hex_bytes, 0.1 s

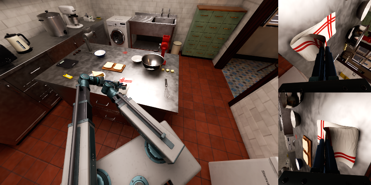R -155 603 577, 21 62 76, -16 79 -60, 3. L -242 603 598, 62 61 48, 18 -71 68, 3. Camera 709, 0 78 63, 100 0 0

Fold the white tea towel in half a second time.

81D7778758417477EAFEC81D88686177789D81DFF9
